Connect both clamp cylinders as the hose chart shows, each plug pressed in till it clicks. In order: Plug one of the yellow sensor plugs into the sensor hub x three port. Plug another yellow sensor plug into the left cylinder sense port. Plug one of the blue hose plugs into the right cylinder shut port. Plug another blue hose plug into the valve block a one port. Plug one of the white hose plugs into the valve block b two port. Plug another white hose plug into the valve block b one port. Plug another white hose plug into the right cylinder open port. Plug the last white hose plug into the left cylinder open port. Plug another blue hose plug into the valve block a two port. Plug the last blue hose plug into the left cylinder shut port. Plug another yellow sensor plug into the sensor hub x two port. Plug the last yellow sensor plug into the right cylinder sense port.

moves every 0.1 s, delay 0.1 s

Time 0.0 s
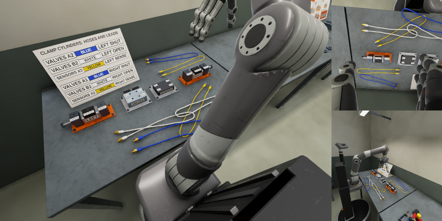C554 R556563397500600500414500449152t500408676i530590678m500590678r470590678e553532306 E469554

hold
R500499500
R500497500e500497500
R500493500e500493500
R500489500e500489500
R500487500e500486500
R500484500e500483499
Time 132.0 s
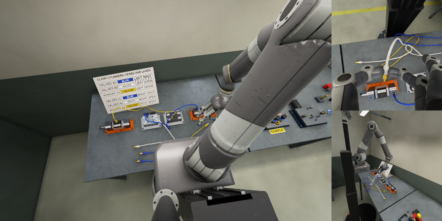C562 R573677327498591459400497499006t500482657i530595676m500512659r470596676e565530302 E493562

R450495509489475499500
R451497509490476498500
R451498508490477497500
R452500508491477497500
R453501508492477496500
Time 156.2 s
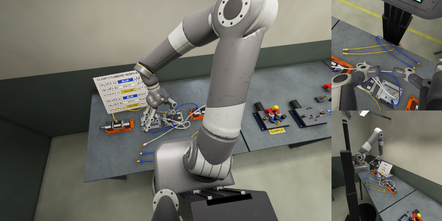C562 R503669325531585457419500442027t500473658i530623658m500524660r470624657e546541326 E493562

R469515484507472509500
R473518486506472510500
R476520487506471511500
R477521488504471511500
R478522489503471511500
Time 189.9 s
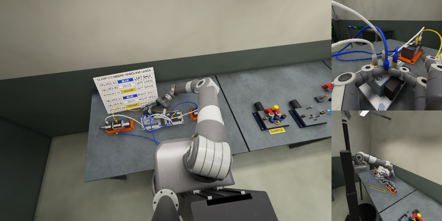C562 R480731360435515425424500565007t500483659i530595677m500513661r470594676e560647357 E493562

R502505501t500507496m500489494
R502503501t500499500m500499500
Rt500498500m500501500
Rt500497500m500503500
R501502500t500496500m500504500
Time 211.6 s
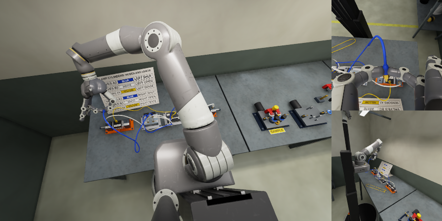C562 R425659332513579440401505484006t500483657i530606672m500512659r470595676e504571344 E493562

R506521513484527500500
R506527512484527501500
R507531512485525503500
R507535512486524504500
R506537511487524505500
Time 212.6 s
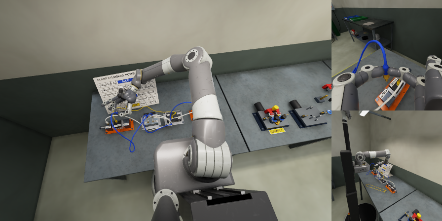C562 R429694345442536427424510565006t500483657i530606672m500512659r470595676e542610363 E493562

R503548506496512505500t500513493m500480488
R502543504498506502500
R500533501
R500521500
R501510499
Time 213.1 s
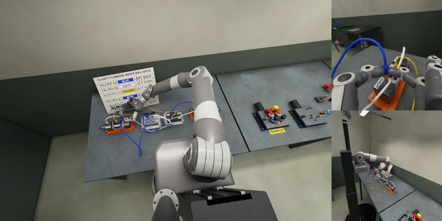C562 R431716348427525436436510577006t500483657i530606672m500512659r470595676e549634362 E493562

hold
R500500500
hold
hold
hold
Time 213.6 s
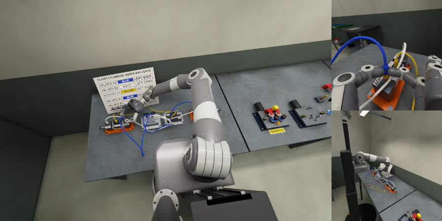C562 R431720348427526437437510577006t500483657i530606672m500512659r470595676e548635362 E493562

hold
hold
R501503500502507497500e516499499
R502505500503513495500
R503504500502510497500
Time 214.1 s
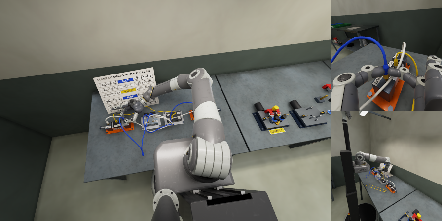C562 R431720348425528440440510579006t500483657i530606672m500512659r470595676e551635361 E493562

R501505500
R499507500500501500500
R500506500
R503503501
R505502503
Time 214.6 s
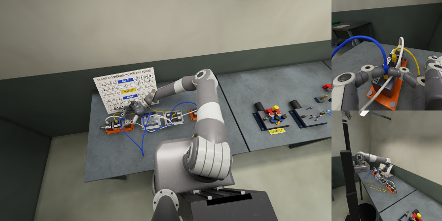C562 R431723348421530447448510585006t500483657i530606672m500512660r470595676e556636360 E493562

R505502504
R506503504
hold
hold
hold
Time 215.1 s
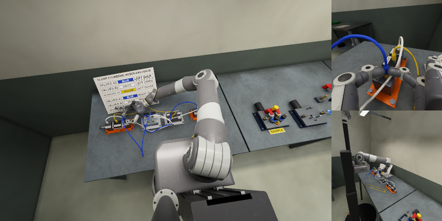C562 R432723349420530447448510585006t500483657i530606672m500512661r470595676e556636361 E493562

hold
hold
hold
hold
hold
R505503502
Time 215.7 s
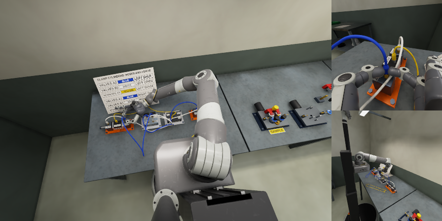C562 R432723349420530447448510585006t500483657i530606672m500512661r470595676e556636361 E493562

R507504502
R507505502
R505508501t500513493m500478486
R504509501
R504509501
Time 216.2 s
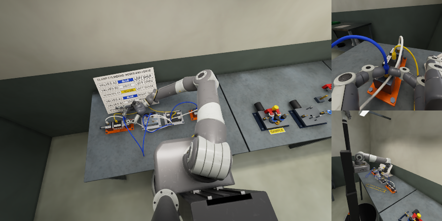C562 R433724349420530447448510585006t500484657i530606672m500513661r470595676e557637360 E493562

R504510501
R504512501
R505514501
R504514501
R505514501
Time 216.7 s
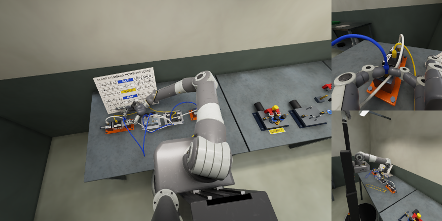C562 R433726349420529447448510585006t500484657i530606672m500513661r470595676e556639360 E493562

R505517501
hold
R505516502
hold
hold
R505510501i500503498
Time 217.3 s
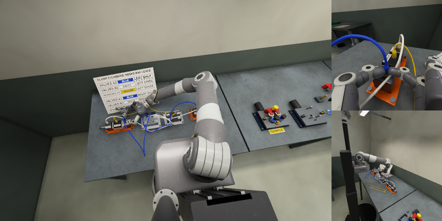C562 R432726350420529447448510585006t500484657i530606672m500513661r470595676e555639361 E493562

R505505501t500506496i500505496m500486491r500509496
R505504501t500496500i500508494m500501496r500520489
R505503502t500490502i500516488m500510499r500527482
R504503502t500489502m500512499r500521485
R503502502t500492500i500512491m500512501
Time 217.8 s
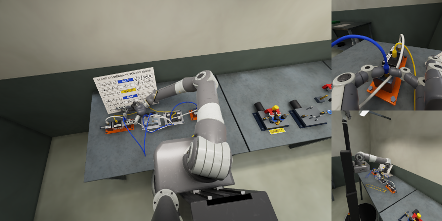C562 R433725349421530447448510585011t500481658i530610669m500515659r470613666e556638360 E493562

R506498503t500497499m500509500
R513492506i500504496
R518475508m500503501
R521456507m500500501
R522448504503499497500m500497500
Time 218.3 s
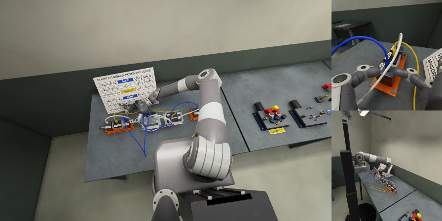C562 R439721352421531448448510585031t500474658i530623658m500528660r470625657e561633360 E493562

R523450501505498493500m500496500
R523459500507498489500e513433493
R523468500509498487500
R525472499510498486500
R529476499511497485500
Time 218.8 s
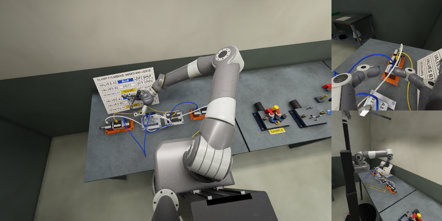C562 R452697353427548451448509585027t500474658i530624657m500525660r470625657e570599357 E493562

R532479499511497485500
R536481499511498484500
R541483500512498484500
R547484499512498483500
R552486499512498482500
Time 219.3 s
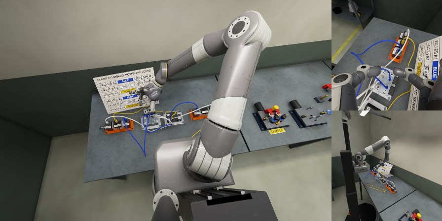C562 R471686353447576463448505585027t500474658i530624657m500524660r470625657e566562342 E493562

R555490499512498483500
R557492500511498484500
R558494500510498485500
R558496500510498485500
R557498499510498486500
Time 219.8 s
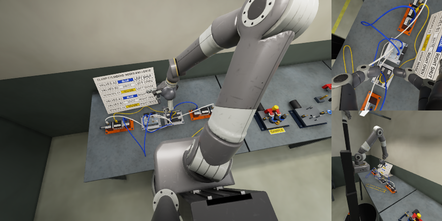C562 R499681352471593480448502585027t500474658i530624657m500524660r470625657e558537319 E493562

R557500499509498487500
R558502499508497488500
R558503499508496488500
R558505498508495489500
R557506498508494490500
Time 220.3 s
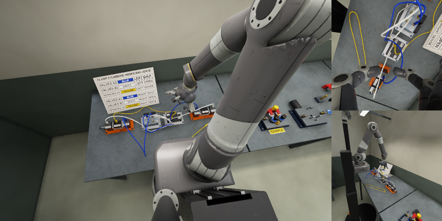C562 R534682352495600497444500583027t500474658i530624657m500524660r470625657e554528304 E493562

R557509497507493491500
R557513497506493492500
R555518495505491494500
R553522494503489496500
R550528491501487497500
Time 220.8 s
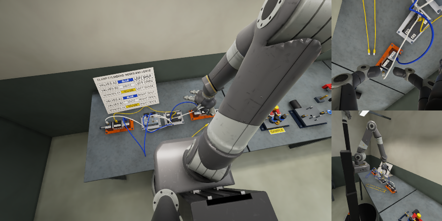C562 R566688350508599510434498575027t500474658i530624657m500524660r470625657e557529303 E493562

R545534490501485498500
R534539490501484499500
R526541490500484499500
R520544489500484499500e497540554
R516549489500483499500e506548551
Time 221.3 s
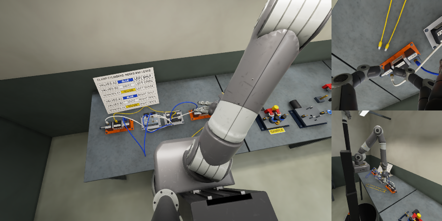C562 R586707344506599514416497554027t500474658i530624657m500524660r470625657e567542322 E493562

R513549490500486498500e511551544
R508546493500492498500
R504537496
R501527499
R501516500
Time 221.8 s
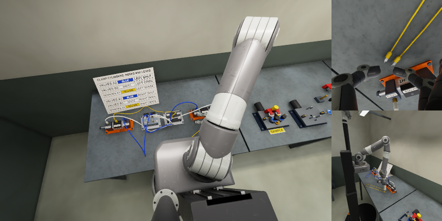C562 R592731340504599515407498536027t500474658i530624657m500524660r470625657e571567343 E493562

R501507499500499500500
hold
hold
hold
R497509498
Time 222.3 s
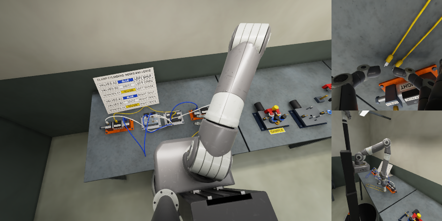C562 R592735340504599515406499535027t500474658i530624657m500524660r470625657e571571346 E493562

R495518497
R496518498
R499513499
R500509500501499500500
R501506499
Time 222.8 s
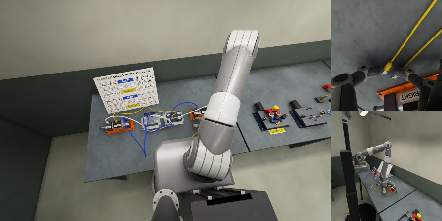C562 R591742339504599514407499535027t500474658i530624657m500524660r470625657e571579351 E493562

R503504496
R507502493
R508502491
R507503491
R505503494
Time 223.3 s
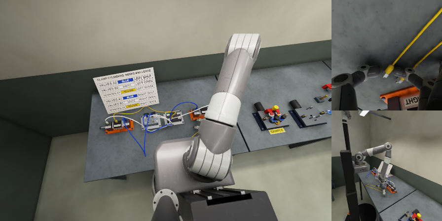C562 R593745336504599515406498535027t500474658i530624657m500524660r470625657e573582351 E493562

R504502496
hold
R501501499
hold
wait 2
Rt500503500m500495500
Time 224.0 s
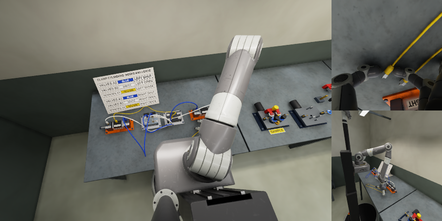C562 R595745334504599515406498535027t500474657i530624657m500524660r470625657e575584351 E493562

hold
Rm500495500
Rt500503500m500495500
Rm500495500
Rt500503500m500495500
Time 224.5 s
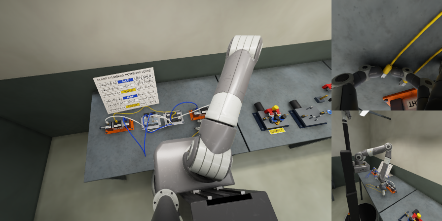C562 R595746334504599515406498535017t500477657i530624657m500518660r470625657e575584351 E493562

Rt500499500m500495500
Rt500503499i500498502m500494497r500498502
Rt500507496i500494505m500488493r500495505
Rt500512494i500493506m500483489r500491508
Ri500492506m500486491r500491507
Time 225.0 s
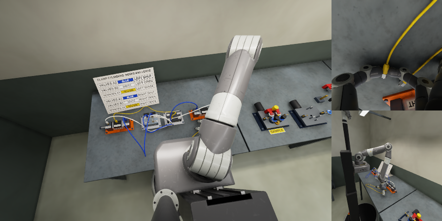C562 R595746334504599515406498535009t500479657i530623658m500512658r470623658e575584351 E493562

Rt500512495m500485492r500492506
Rt500512495i500492506m500484492r500492506
Ri500492506r500492505
Rt500512494m500482490r500492505
R501495500
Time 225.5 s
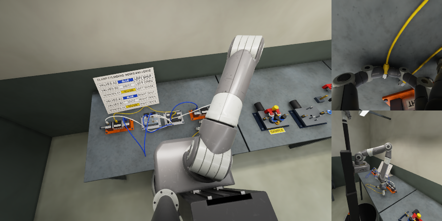C562 R594745334503599515406497535006t500482657i530620661m500511658r470610669e576583350 E493562

R501484500i500492506r500493504
R501470500t500511494i500492505m500484491r500493504
R500455501499500499500t500507497i500492505m500489495r500494503
R501448501498500499500t500506497i500492505m500491496r500495502e488442469
R501449501496500499500t500507496i500492505m500489495
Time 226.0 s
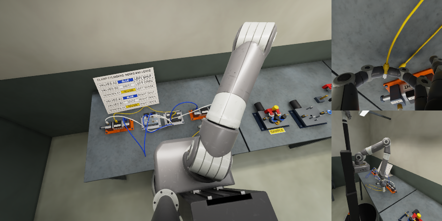C562 R595730335504599515406499535006t500482657i530608669m500512659r470600674e574569344 E493562

R500456501494500499500t500509495i500492505m500486493r500497501
R501469501495501499500t500510494i500492504m500484491r500497501
R502480501496501499500t500512494i500492504m500483490
R501486501496500499500t500513493m500482489
R501485502497500499500
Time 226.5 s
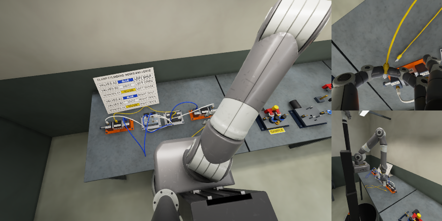C562 R595712335506600507407503536006t500482657i530597675m500511659r470595676e574546324 E493562

R500482501496500499500t500510495i500498501m500485492r500499501e526488460
R500481500496500499500t500507496i500498501m500489495r500498501e519489465
R498475502494501499500t500508495i500499500m500487493r500499500e509488468
R496463503490502498500t500510494m500485491
R491454503486502498500t500511494i500501499m500483490
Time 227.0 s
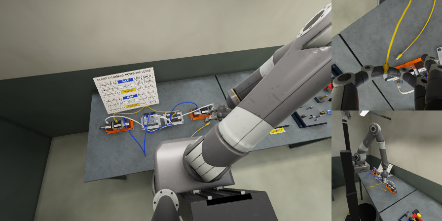C562 R595699335510599497407510536006t500482658i530593677m500512660r470593677e582538305 E493562

R484451503483503498500t500512493m500481489r500501500
R475453504481504498500i500501500
R463460506479506499500t500514492m500480488
R454470507477507501500
R447482508477507503500
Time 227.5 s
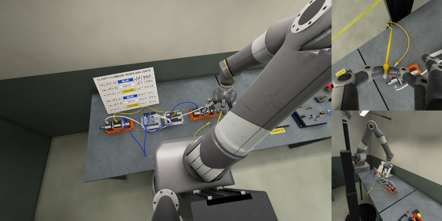C562 R582674337512593464411525537005t500483657i530595676m500511660r470594676e571531300 E493562

R444492510478508505500e508526545
R443501512479508507500e512535550
R445508516481508510500
R449514521482507513500
R453519525483507515500
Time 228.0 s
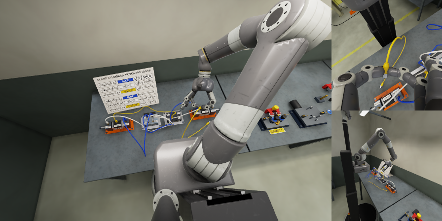C562 R552671343494573432412528538005t500483658i530594676m500511660r470594677e574545323 E493562

R458524530483507517500e492558554
R463528533484506519500e477559552
R467530535487505520500e475562546
R474530533488504520500e480566537
R481527526490502519500e490567528
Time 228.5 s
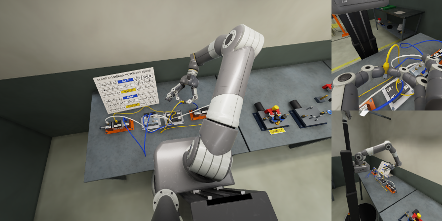C562 R531683360466544417409508542005t500483658i530594676m500511660r470594677e570577350 E493562

R486524519492501516500
R491519511495501511500
R496515505497501506500
R498509501
Rt500512493m500483490
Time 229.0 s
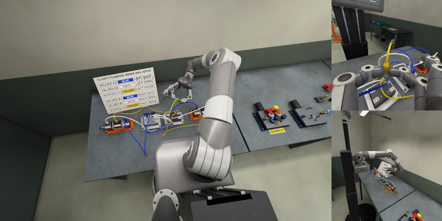C562 R525692369456525414410492543005t500483658i530594676m500511660r470594677e568604359 E493562

Rt500508495i500498501m500488494r500498501
Rt500506497m500491496
Ri500499500r500499500
Ri500501499r500501499
Rt500507496
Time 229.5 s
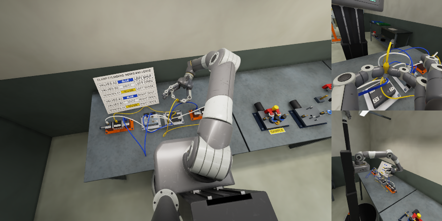C562 R525693368456526414410492543006t500482658i530593677m500512661r470592677e567605359 E493562

hold
R500501502
R500502509
R499506516
R498513521
R497522521t500508496m500488494r500501500
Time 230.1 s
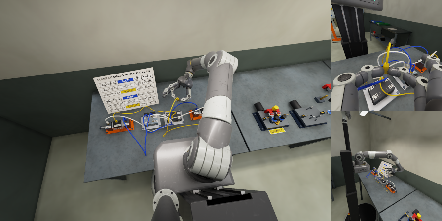C562 R525694372456526414410493543006t500482658i530594676m500512661r470594676e566609360 E493562

R498532515t500509494m500486492
R499539508t500511494m500484491
R500542502500500499500t500512493m500482489
R501542497t500513492m500481488
R502538492500499499500t500514492m500480488
